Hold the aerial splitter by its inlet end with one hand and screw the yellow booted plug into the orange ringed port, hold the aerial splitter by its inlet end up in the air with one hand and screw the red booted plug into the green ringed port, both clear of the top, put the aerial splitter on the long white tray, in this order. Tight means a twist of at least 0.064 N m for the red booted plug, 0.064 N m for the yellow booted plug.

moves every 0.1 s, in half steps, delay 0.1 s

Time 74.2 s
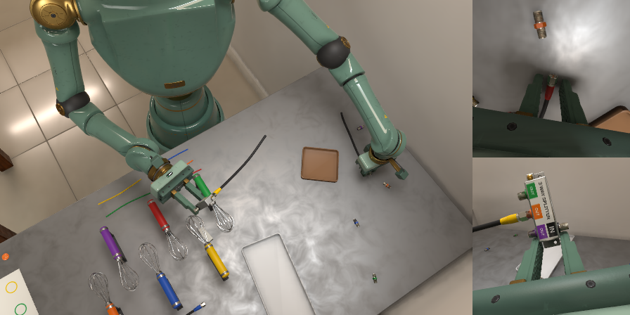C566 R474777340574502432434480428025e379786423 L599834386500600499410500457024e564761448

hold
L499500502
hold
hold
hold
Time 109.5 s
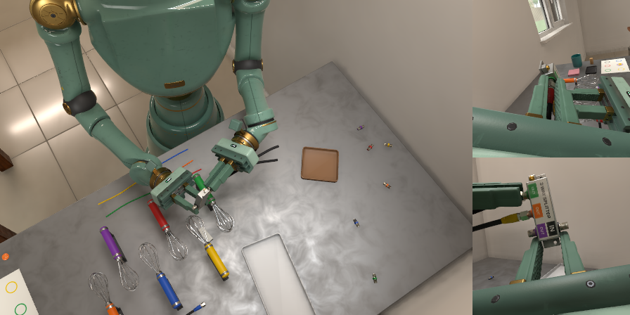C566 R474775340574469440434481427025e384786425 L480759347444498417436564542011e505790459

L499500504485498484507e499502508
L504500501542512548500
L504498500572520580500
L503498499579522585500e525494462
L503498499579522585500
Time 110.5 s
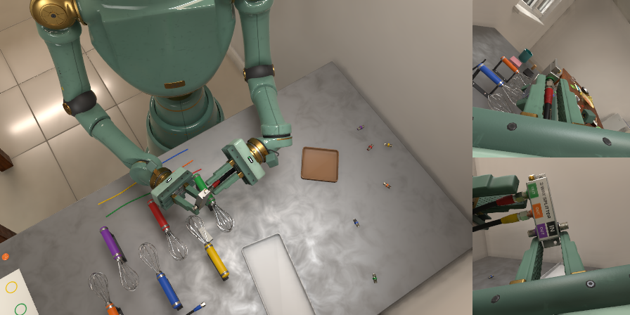C566 R474775340574470440434481427025e383786425 L480759346422496437458429557018e516787448

L503502499545512547500
L500498500506502507500e496500499
L497496503466490464500
L497496503437484434500
L499496504424480418500e474508514
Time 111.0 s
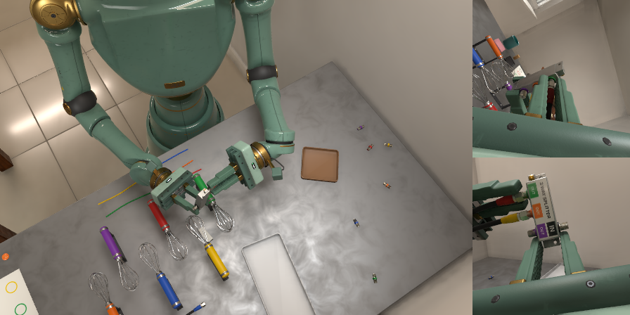C566 R474775340574469440434481427025e384786424 L480759346423497437455433559012e516787449

L499496504420480417500
L497496503422480417500
L494496504424480418500e464508529
L496498505422480417500
L494500504422482417500e470506536
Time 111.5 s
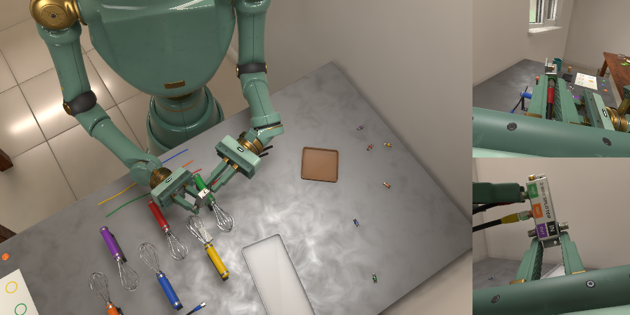C566 R474775340574469441434481427025e383787424 L480759347438501422425529560012e507789455

L494500504422482417500
L494500504428482424500
L497500503452488450500e499504521
L499500502480496480500
hold
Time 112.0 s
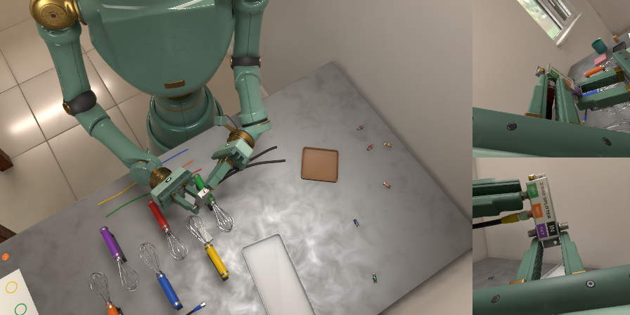C566 R474775340574469440434482427025e384787425 L480760347447492415451584523012e504790461

L497498501
L497498503506502507510
L499496502532510535506
L504498501561518565500e505496474
L506498500576522582500
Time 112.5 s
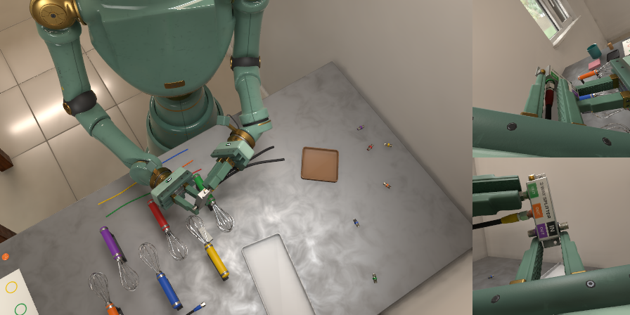C566 R474775340574470440434481428025e384787425 L480759347443497418435564542018e504790459

L505498498581522586500e523494462
L505498498581522586500
L503500497581522586500
L503500497579522585500e535490470
L501502496580522583500
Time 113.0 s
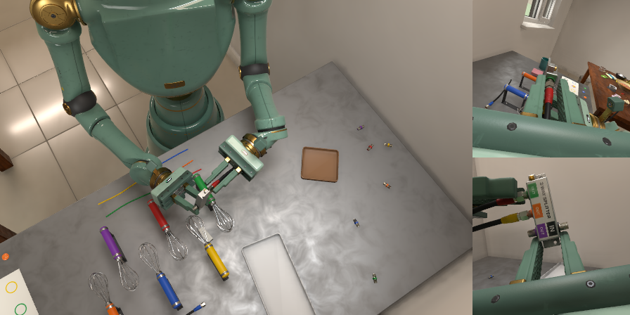C566 R474775340574470440434481427025e383787425 L481759347427500431436464568018e512788450

L501502498579522585500
L501502498575520579490e518494487
L502500501543512546500
L500498500506502507500
L497496501465490463500
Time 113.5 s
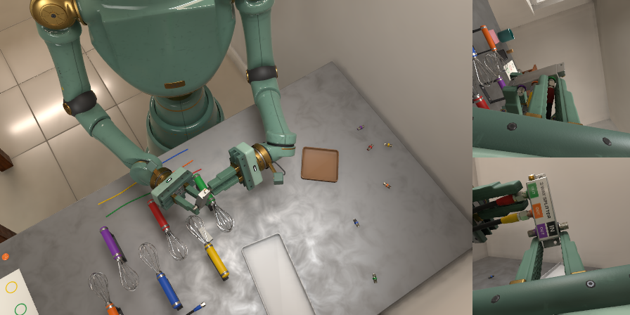C566 R474775340574470440434481427025e384786425 L481760346420492440475414545012e516787447

L497496503437482434500
L499496504425480421500
L497496503422480417500e468508518
L497496503422480417500
L496498505424480418500e460508528
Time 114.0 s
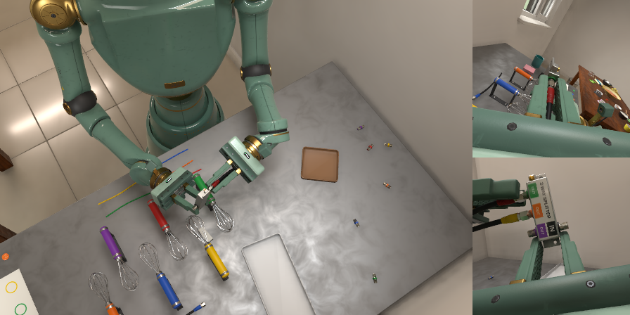C566 R474775340574469440434482427025e384787425 L480759347431502428428488568012e510788452

L496498505422480417500
L494498504422480417500
L495502502423480416504e479506535
L495502502429482422500
L497502503453490448504
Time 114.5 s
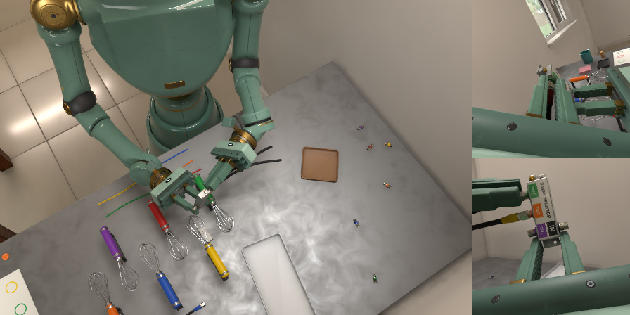C566 R474775340574470440434482427025e384787425 L479759347446494416444577530011e503790460

hold
hold
hold
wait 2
L500500500499500497510
L500500500499500497506
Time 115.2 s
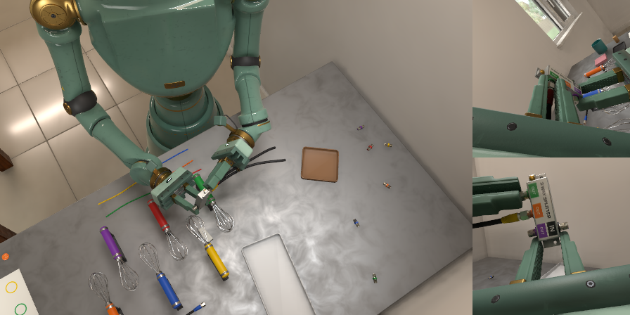C566 R474775340574469440434482428025e384787425 L479759347447492416451584523014e504790461

L500498500503500503500
L501498503517504517500e491498495
L505498504531508531500
L507496505545510545500
L509496503555510553500e505496476
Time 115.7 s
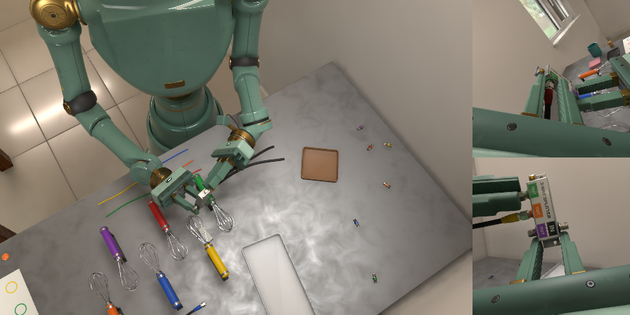C566 R474775340574470440434481428025e384786425 L480759348445497417440571537017e504790459

L507496503560512557503e511496470
L507494503563512555505e523494466
L508494501562514551500e538492461
L511492500565514550504
L510494497569516543500
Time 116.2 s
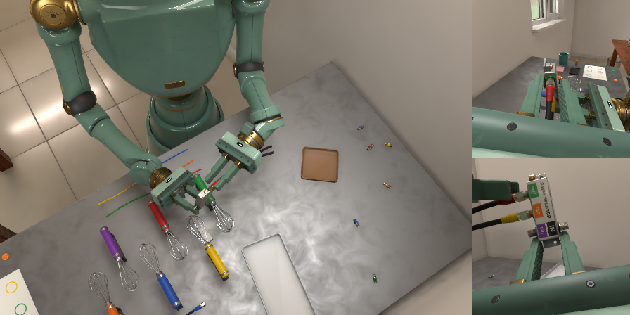C566 R474775340574470440434481427025e383786425 L482758348434510426426507567026e511788450

L510490495572520531500
L508474495572524512500e605440407
L506456496568522495508
L499454497550496487500
R496498500 L493464502533466485510
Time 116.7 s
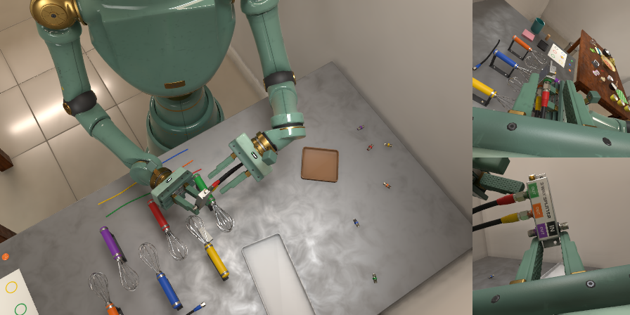C566 R474775340574470440434481427025e384786425 L484751347421538452439454565034e534773430

R473498498507504505500 L486482508516440491500e489506500
R445500492515508512500 L486492510505426498500e452534520
R415502487525518520500 L488498510500428500500e431540523
R393502484531526525500 L492498510497434501500
R383504482539538527500 L495498509497448501500
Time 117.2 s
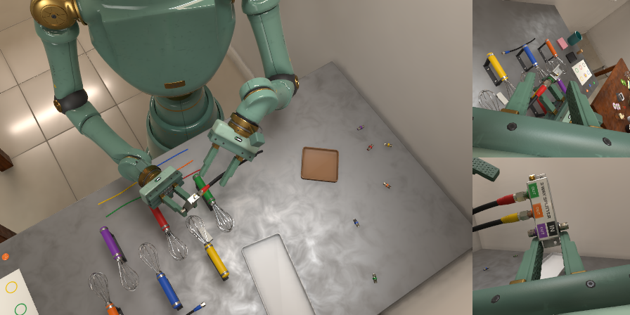C566 R461775338570486430429483431025e371786429 L481748348458548423414452518044e524778432

R383506482545546529500 L497498507499462502500
R385508483549550529500 L499500504500480500500
R389508484552552526500 L499500502
R392508487554554520500 L500500500500498500500
R394508492553556518500
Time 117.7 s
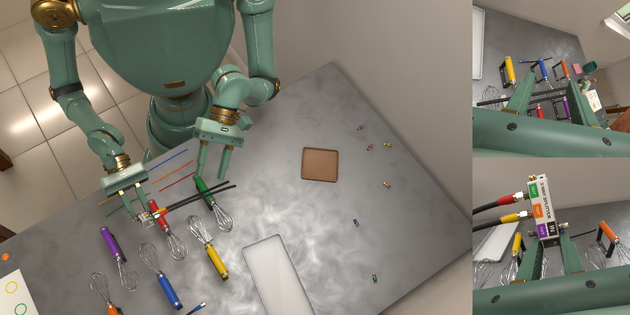C566 R431777333535534413410487459025e377789435 L480748350476548415412452498044e517780433

R397508496553556513500 L499500502
R401508497555558508500
R406506499554558503500
R412508501554558499500e603460425
R416508503551560494500e579450419
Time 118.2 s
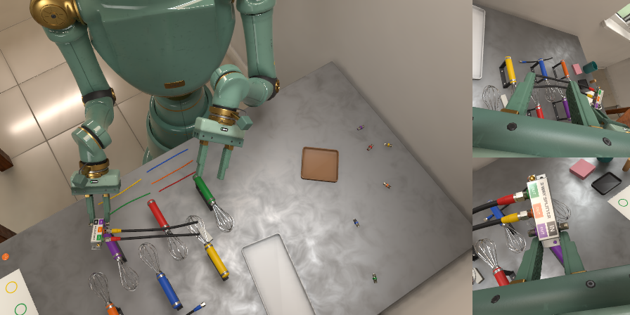C566 R405779332491574433401490502025e404784422 L480748350477548415412452497044e516780433

R418506503547562488500e569440417
R423504505542562484500
R430504506539564482500
R436506506533566480500
R441506504527568478500
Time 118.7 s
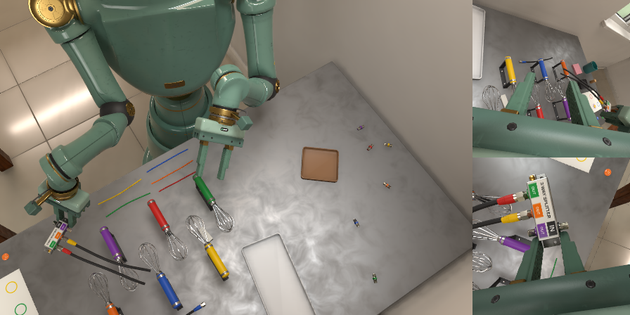C566 R384782334477595477415493553025e418767402 L480748350477548415412452497044e516780433

R444506502519570477500
R447506499513572477500
R452508497507572481500
R457510495503574486500
R461510496498576493500
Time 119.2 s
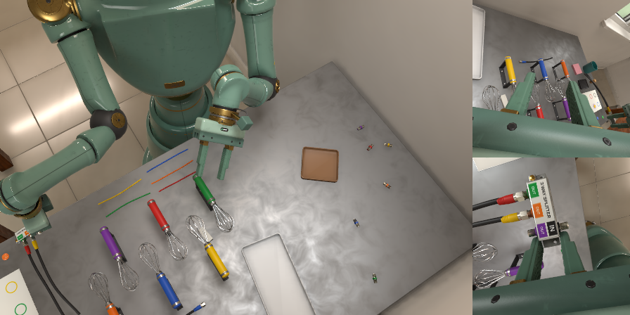C566 R369784334491600502463495593025e414753388 L480748350476548415412452497044e516780433

R467510496497576497500
R474512497496576499500e485492490
R479512499496574500500
R485510499495568502500
R490508498497558503500e499498497
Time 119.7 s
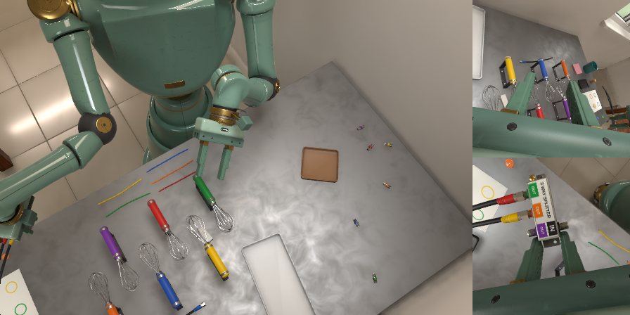C566 R362788333496600504531498595025e411750384 L480748350476548415412452497044e516780433

R496506500497544501500e498502499
R496506500497534501500
R497502501499520502500
hold
hold
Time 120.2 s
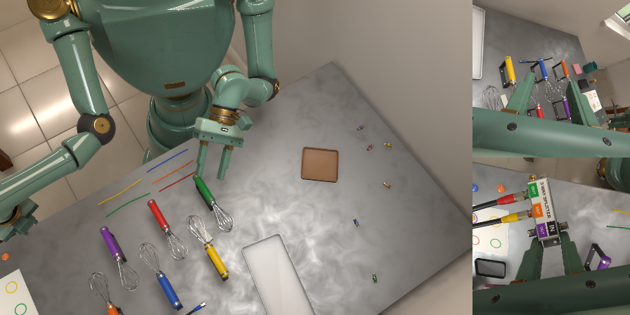C566 R360790333496600504559500581025e411750384 L480748350476548415412452497044e516780433

R500498500
hold
B500500505
B501501513
B501501523
B501501533
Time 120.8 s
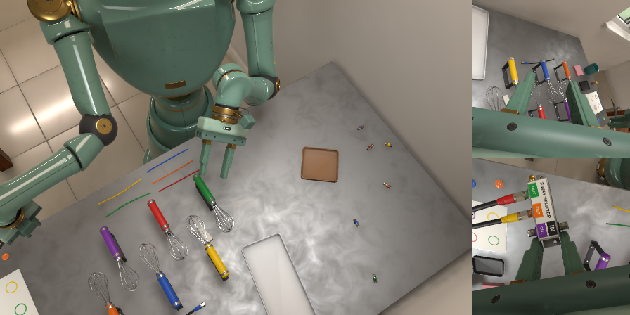C566 R366790330496600503556500583025e414750383 L485748351480548415412452494044e518780435

B502502543
B502502552
B502502559
B503503565
B503503572
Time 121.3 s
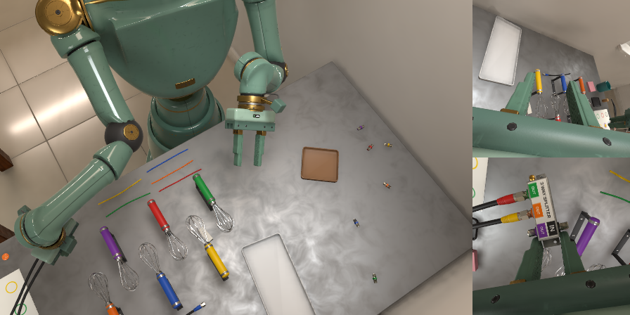C566 R396790316495600502539500592025e433750377 L508748360496548412415452478044e525780449

B503503577
B503504581
B503504583
B503504585
B504504585
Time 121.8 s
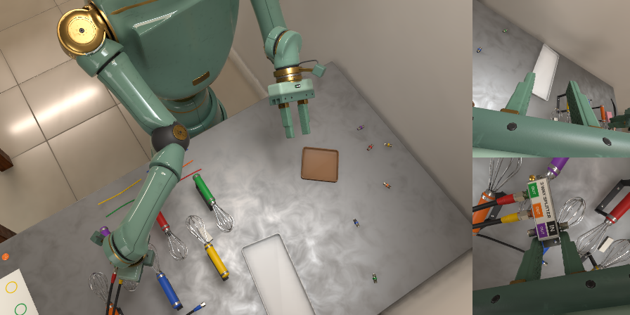C566 R445790307494600501510500599025e463750377 L541748382522548415425452454044e530780472

B504503582
B503503581
B503503576
B503503573
B503503567
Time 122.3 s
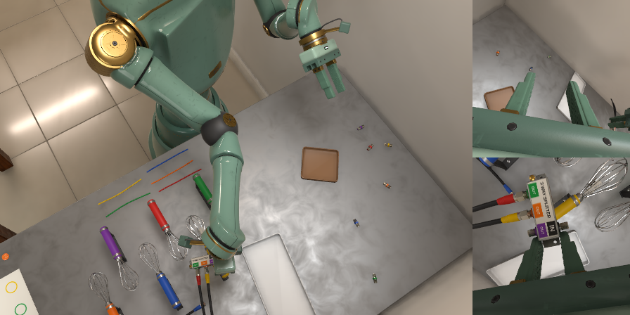C566 R494790313494600499482500598025e491750384 L565748411545548425441452435044e529780494

B502503560
B502503552
B502502543
B501501534
B501501524
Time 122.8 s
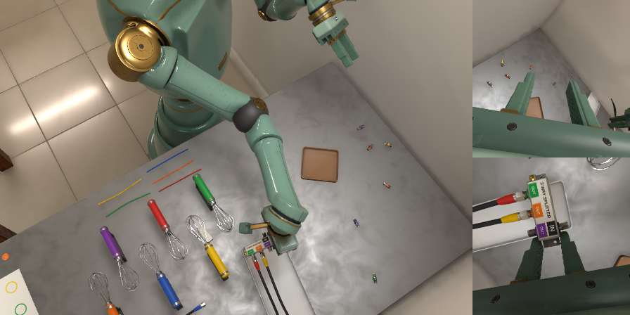C566 R523790323494600498465500594025e507750393 L575749432558548434454452425044e525780508

B501501514
hold
hold
hold
hold
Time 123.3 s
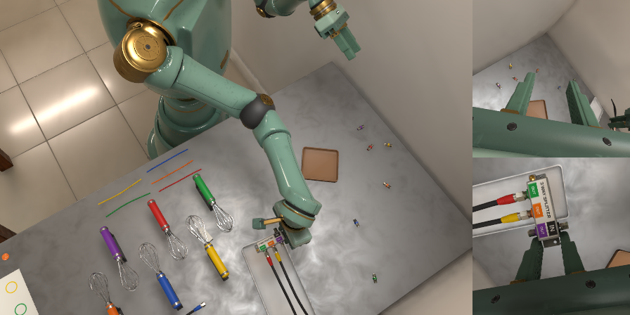C566 R527790325495600498462500593025e510750394 L576748435559548435456452424044e524780510

R498524499
R494554498500502500500
R491582497
R489594494
R491596497498502499500
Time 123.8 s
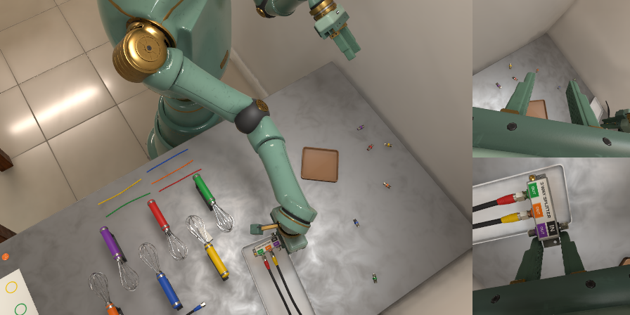C566 R525805324494600499463499593025e505757393 L576748435559548435456452424044e524780510

R493586497499504497500
R496570500e469534491
R498554499
R497538501
R499530502
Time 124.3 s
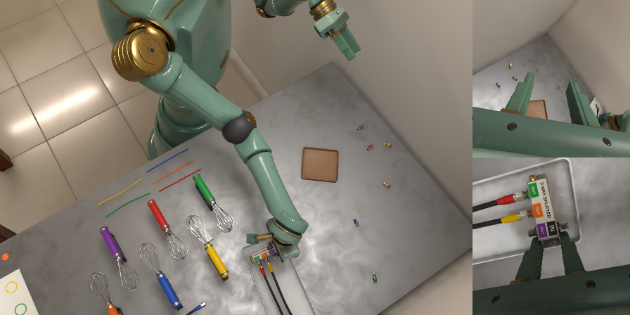C566 R524822323495600498465500594025e498765391 L576748435559548435456452424044e524780510

R502524501
R506520502
R505518504
R507520505
R506520502
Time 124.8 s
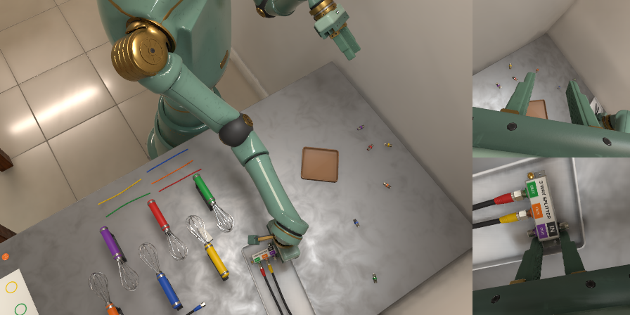C566 R525828324495600498465500594025e496766390 L576748435559548435456452424044e524780510

R504518501
R502514501
R502512501
hold
hold
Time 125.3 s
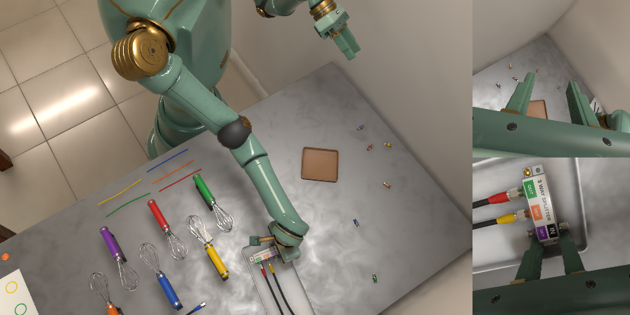C566 R526831324495600498465500594025e495766389 L576748435559548435456452424044e524780510

hold
R499506502
R501510503
hold
R500504500
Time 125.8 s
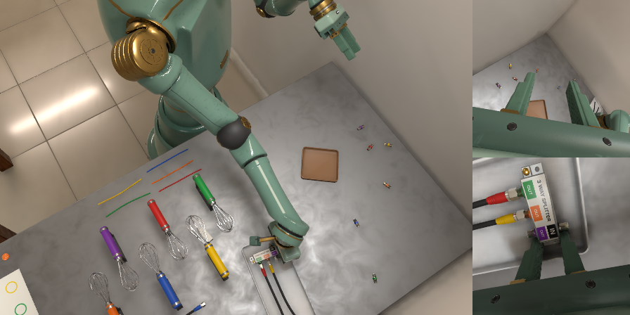C566 R526832324495600498465500594025e495767389 L576748435559548435456452424044e524780510

hold
hold
R500498500500500500500
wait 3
R500500500500500500511
hold
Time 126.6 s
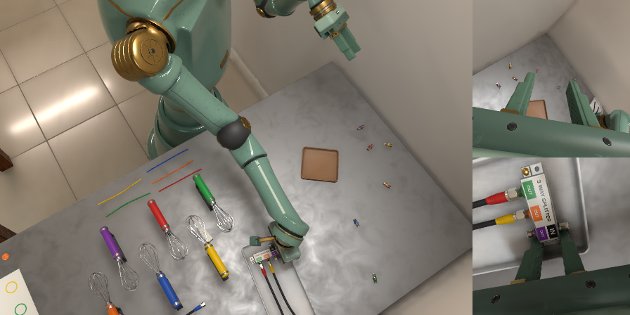C566 R526832324495600498465500594025e495767389 L576748435559548435456452424044e524780510

hold
hold
R500496500
R500488500
R499476502
R499464502
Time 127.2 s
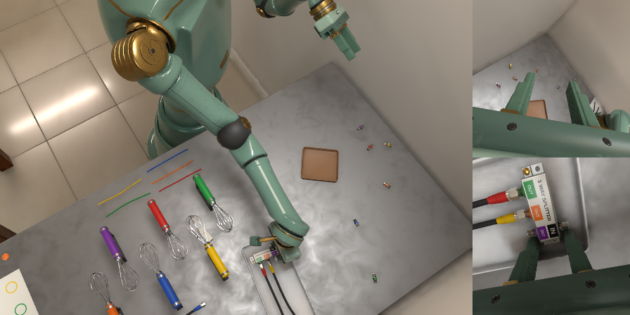C566 R526831324495600498465500594036e496766390 L576748435559548435456452424044e524780510

R497450503
R490438509
R482426519
R475420527
R472424528502500501500
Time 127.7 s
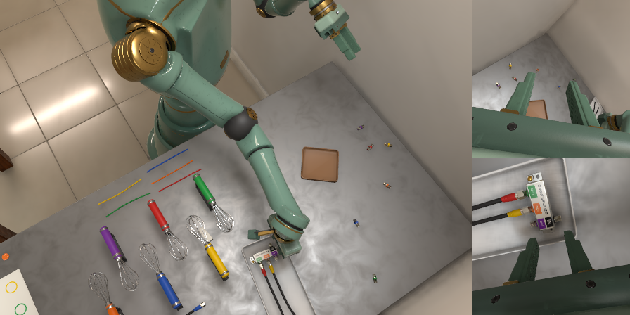C566 R524816327495600497465501594036e502762398 L576748435559548435456452424044e524780510

R475436523
R481456516
R490478509
hold
hold
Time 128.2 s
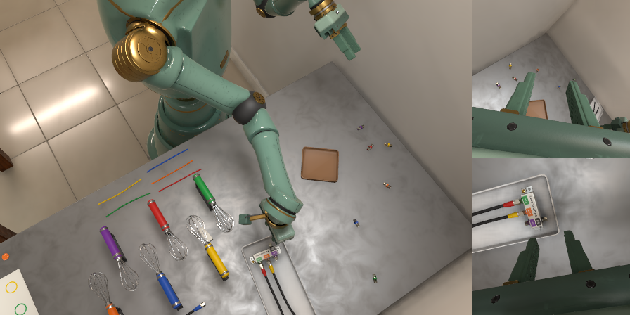C566 R519804331495600498465500594036e505759403 L576748435559548435456452424044e524780510

hold
hold
hold
hold
hold
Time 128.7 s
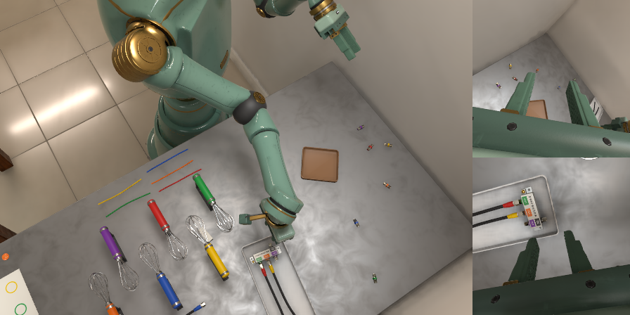C566 R519804331495600498465500594036e505759402 L576748435559548435456452424044e524780510

hold
hold
hold
hold
hold
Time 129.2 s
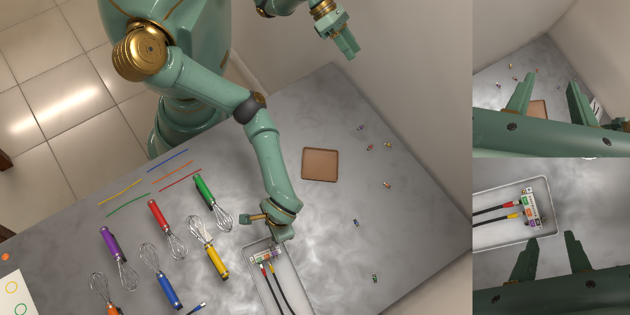C566 R519804331495600498465500594036e505759402 L576748435559548435456452424044e524780510

done
